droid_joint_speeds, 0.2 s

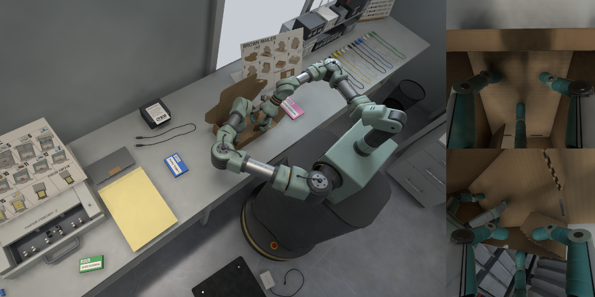R joints 86 29 -92 111 -107 66 30, 441 23 78, -2 52 -85, -85 -45 -26, 43, tips 0 -30 132, 25 14 132, -26 14 133. L joints 83 30 -91 97 -129 104 60, 500 126 16, -1 0 -100, 91 42 -1, 70, tips 0 44 145, 38 -21 146, -37 -21 145. Torso joints 295. Base. Camera 102 771 1190, 28 -40 -87, -67 -73 12

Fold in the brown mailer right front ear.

[-0.01, -0.08, 0.00, 0.00, 0.08, 0.02, -0.21, 0.70, 0.000, 0.000, 0.000, 0.000, 0.000, 0.000, 0.000, 0.000, 0.000, 0.00, 0.00, 0.00, 0.00, 0.00, 0.00, 0.00, 0.51, 0.000, 0.000, 0.000, -0.003, -0.005, 0.000, -0.005, 0.000, 0.000, 0.000, 0.000, 0.000, 0.00]
